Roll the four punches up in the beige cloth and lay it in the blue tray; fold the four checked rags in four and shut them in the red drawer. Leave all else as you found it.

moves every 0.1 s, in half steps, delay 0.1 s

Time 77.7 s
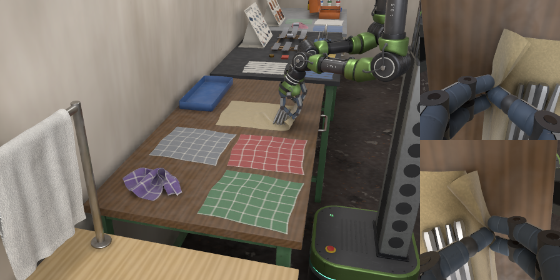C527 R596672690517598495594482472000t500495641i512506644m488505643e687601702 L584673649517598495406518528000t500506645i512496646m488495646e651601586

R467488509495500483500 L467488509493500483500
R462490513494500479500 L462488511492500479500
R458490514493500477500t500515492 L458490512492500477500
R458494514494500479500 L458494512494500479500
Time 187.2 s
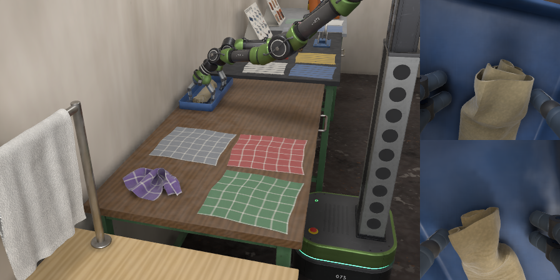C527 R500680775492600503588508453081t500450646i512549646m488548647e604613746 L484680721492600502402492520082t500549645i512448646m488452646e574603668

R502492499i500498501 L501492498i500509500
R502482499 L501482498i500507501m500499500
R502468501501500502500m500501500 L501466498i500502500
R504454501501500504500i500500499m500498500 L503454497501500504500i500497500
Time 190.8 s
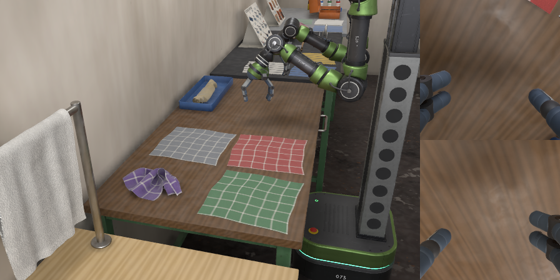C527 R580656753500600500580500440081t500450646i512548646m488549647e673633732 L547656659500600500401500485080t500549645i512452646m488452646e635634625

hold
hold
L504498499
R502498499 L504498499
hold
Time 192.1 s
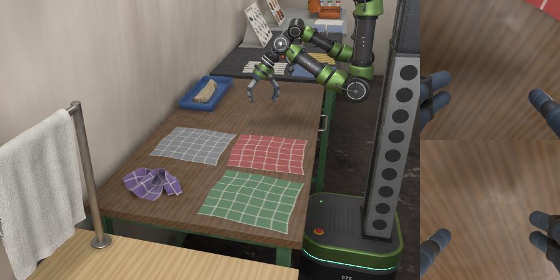C527 R588656751500600500580500440081t500450646i512548646m488549647e680633730 L555656657500600500401500485080t500549645i512452646m488452646e641634623

B442500500
B436500500
B432499501
B430499501
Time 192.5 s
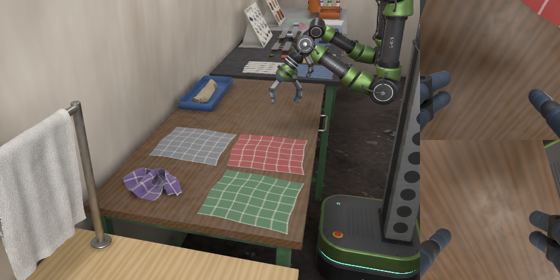C527 R612656744500600500580500440081t500450646i512548646m488549647e701633723 L578656650500600500401500485080t500549645i512452646m488452646e663634617

B428500500
B429500500
B431500500
B435500500
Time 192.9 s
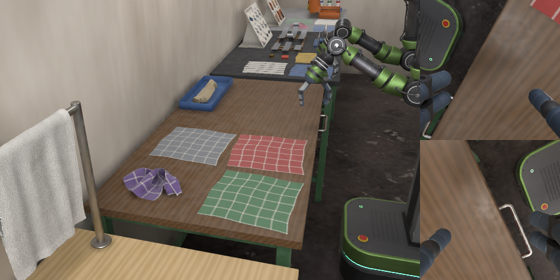C527 R643656735500600501580500440081t500450646i512548646m488549647e736633714 L610656641500600500401500485080t500549645i512452646m488452646e698634607

B440500500
B447499500
B456499500
B465500500
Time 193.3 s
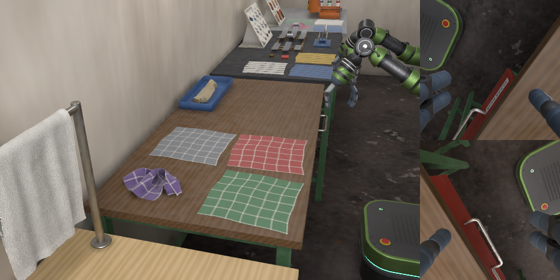C527 R663656729500600501580500440081t500450646i512548646m488549647e753633709 L630656635500600500401500485080t500549645i512452646m488452646e715634602

B476500500
B487500500
hold
hold
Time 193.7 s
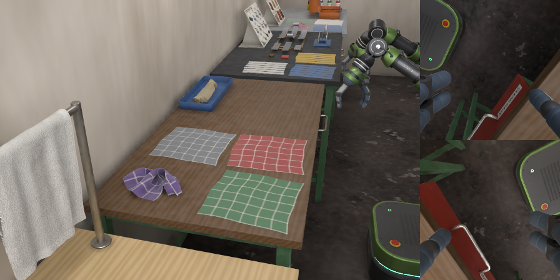C527 R671655727500600501580501440081t500450646i512548646m488549647e763633706 L638655632499600500401499485080t500549645i512452646m488452646e725634599

hold
hold
hold
hold
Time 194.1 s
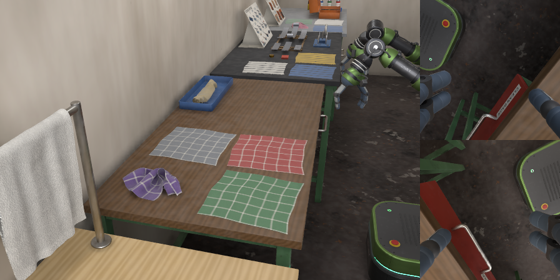C527 R670656727500600500580500440081t500450646i512548646m488549647e763633706 L637656633500600500401500485080t500549645i512452646m488452646e725634599

R500510485502496506500t500508500i500491500m500492500
R494526473505494511500t500512500i500488500m500488500
R488548451508488521500t500512500i500488500m500488500
R483564436512484528500t500512500i500488500m500488500
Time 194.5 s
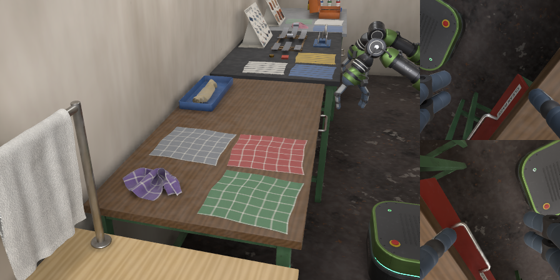C527 R670658725497600502581503442065t500458646i512540646m488541647e765633706 L637656633500600500401500485080t500549645i512452646m488452646e725634599

R483574428512480534500t500512500i500488500m500488500
R483578426513478538500t500504500i500497500m500497500
R482578430513478538500t500514497i500489498m500489498
R479576435513478538500t500502500i500499500m500499500
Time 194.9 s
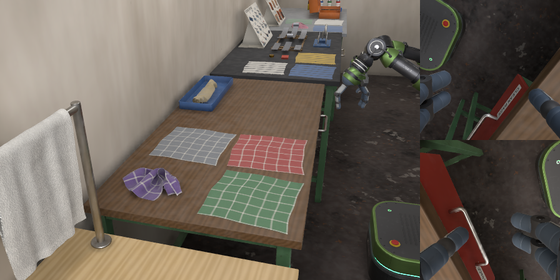C527 R666669715480598508584521451045t500469646i512530647m488531647e776631709 L638656633500600500401500485080t500549645i512452646m488452646e725634599

R478574440514480535500t500513497i500490498m500490498
R476572447514482535500t500498501i500500501m500499501
R469570451516484533500t500507498i500495499m500494499
R462568457515486531500t500495501i500502501m500502501
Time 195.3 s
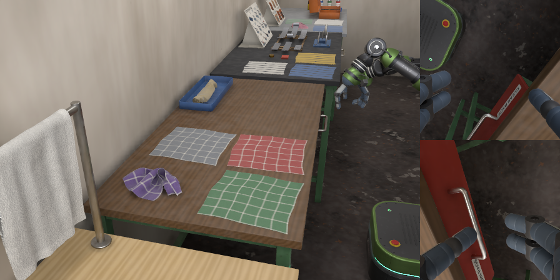C527 R662680707462592513583540461030t500477644i512524646m488524646e781629714 L637656633500600500401500485080t500549645i512452646m488452646e725634599

R451566462515488531500t500496501i500502501
R445564468515488529500
R439562476515488529500
R436558481515488529500
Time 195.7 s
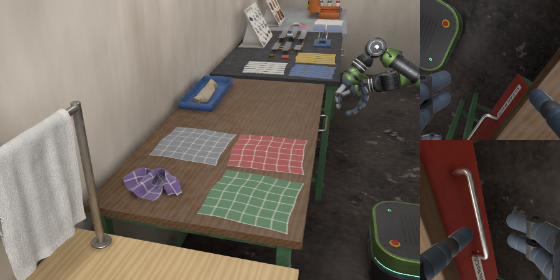C527 R654690701447583517578555470035t500473645i512526647m488526646e776630716 L637656633500600500401500485080t500549645i512452646m488452646e725634599

R442550486512490526500
R453540489508492521500
R469524494506494513500
hold
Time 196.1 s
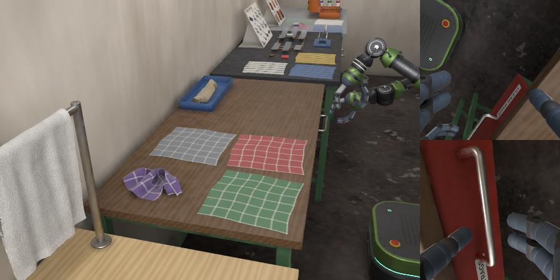C527 R645698699436575519571567478036t500473645i512526647m488526646e768633713 L637656633500600500401500485080t500549645i512452646m488452646e725634599

hold
hold
hold
hold
hold
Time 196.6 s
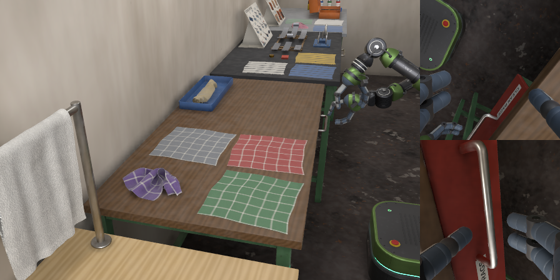C527 R644699699435573519570568479036t500473645i512526647m488526646e766633712 L637656633500600500401500485080t500549645i512452646m488452646e725634599

hold
hold
R501498502
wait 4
R498504501
R494508502
R487516504
R481522506
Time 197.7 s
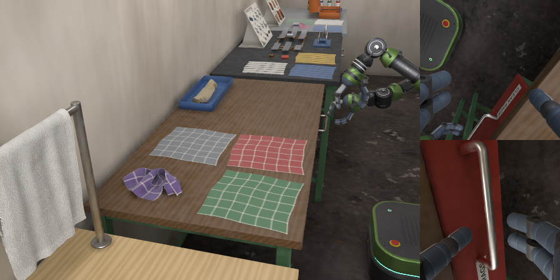C527 R643699700435573519570568479036t500473645i512526647m488526646e765633712 L637656633500600500401500485080t500549645i512452646m488452646e725634599

R477526507
R475528507
R475530507
R475528507
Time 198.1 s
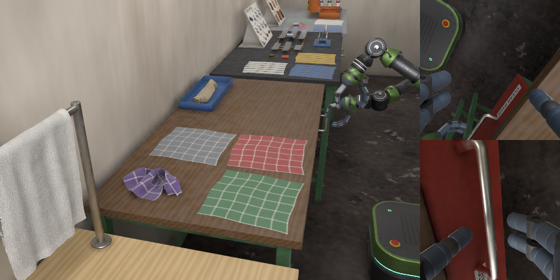C527 R640703701435573519570568479036t500473645i512526647m488526646e761634710 L637656633500600500401500485080t500549645i512452646m488452646e725634599

R479526506
R483518505
R490512503
hold
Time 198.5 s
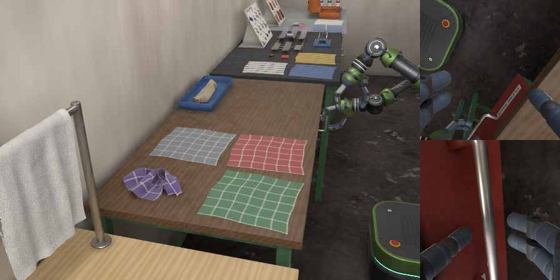C527 R636707702435573519570568479036t500473645i512526647m488526646e756634708 L637656633500600500401500485080t500549645i512452646m488452646e725634599

hold
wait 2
Rt500505500i500495500m500495500
hold
Ri500494500
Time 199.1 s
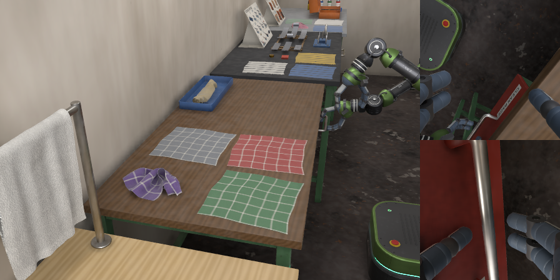C527 R635708702435573519570568479035t500473645i512525647m488525646e755634708 L637656633500600500401500485080t500549645i512452646m488452646e725634599

Rt500505500i500494500m500495500
Rt500505500i500494500m500495500
Ri500494500
Rt500505500i500494500m500495500
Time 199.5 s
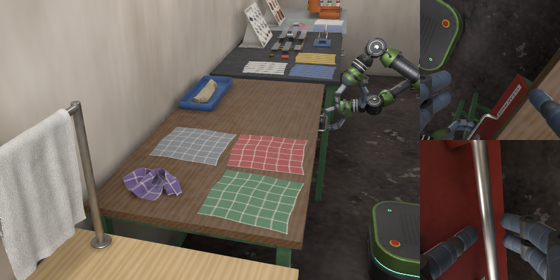C527 R635708702435573519570568479022t500480645i512518647m488519647e755634708 L637656633500600500401500485080t500549645i512452646m488452646e725634599

Rt500505500i500494500m500495500
Ri500494500m500495500
Rt500505500i500494500m500495500
Rt500505500i500494500m500495500
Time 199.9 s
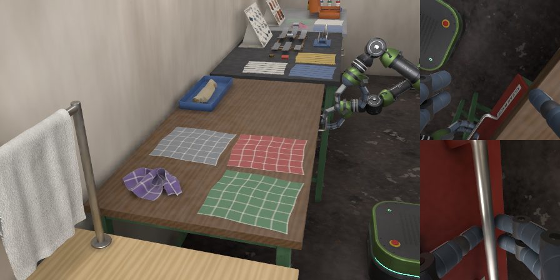C527 R635708702435573519570568479010t500485645i512512647m488514647e755634708 L637656633500600500401500485080t500549645i512452646m488452646e725634599

Rt500499500i500494500m500495500
Rt500499500i500499499m500495500
Rm500495500
Rt500512496i500491496m500494497
Rt500521490i500483492m500487493
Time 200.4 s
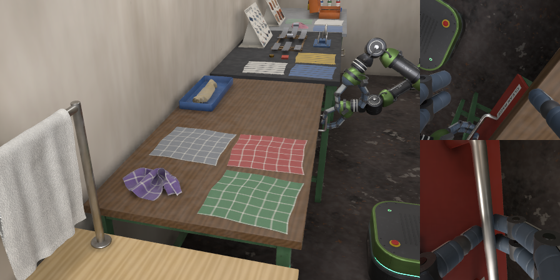C527 R636708702435573519570568479006t500485646i512509647m488508647e755634708 L637656633500600500401500485080t500549645i512452646m488452646e725634599

Rt500527485i500477489m500481489
hold
Rt500520489m500482490
Rt500516492i500481490
